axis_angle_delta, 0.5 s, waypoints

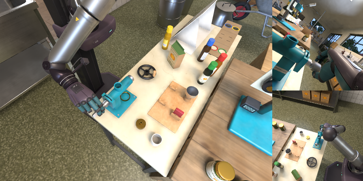R 442 -340 130, 53 -11 -84, 83 -11 54, 30, tips 14 23 124, 24 67 125, 6 69 125, -10 40 60, -21 39 54. Base. Camera 677 -453 649, -26 46 -85, 83 55 4

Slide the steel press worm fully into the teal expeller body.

position: 0.3 3.6 -0.1; rotation: 0.52 0.13 0.84 0.2; gripper: 1.5; thumb: 0.3 2.1 -0.6; index: -0.2 -1.2 -0.3; middle: 0.0 -1.0 -0.3; ring: 0.0 0.1 -0.2; little: 0.0 0.1 -0.2
base: 0.0 0.0 0.0
